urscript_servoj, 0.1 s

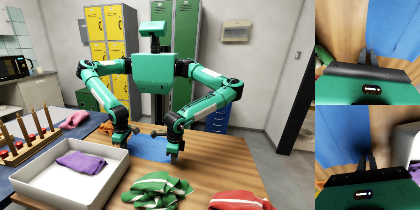R joints 95 7 -119 74 -73 65 -29, 638 3 13, -5 0 -100, 100 -1 -5, 11. L joints 81 42 -95 85 85 -80 -46, 644 261 13, -4 0 -100, -100 0 4, 11. Torso joints 594. Base. Camera 1189 341 516, -89 -26 -38, -28 96 0
servoj([1.6594, 0.1300, -2.0824, 1.2835, -1.2742, 1.1420, -0.5114]) # right
rq_move(229) # right
servoj([1.4100, 0.7255, -1.6629, 1.4897, 1.4900, -1.3936, -0.7952]) # left
rq_move(229) # left
set_torso([0.594])
set_base([0.000, 0.000, 0.0000])

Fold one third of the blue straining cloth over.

servoj([1.6598, 0.1297, -2.0818, 1.2822, -1.2732, 1.1439, -0.5127]) # right
servoj([1.4105, 0.7237, -1.6627, 1.4871, 1.4918, -1.3966, -0.7967]) # left
set_base([0.000, 0.000, -0.0001])
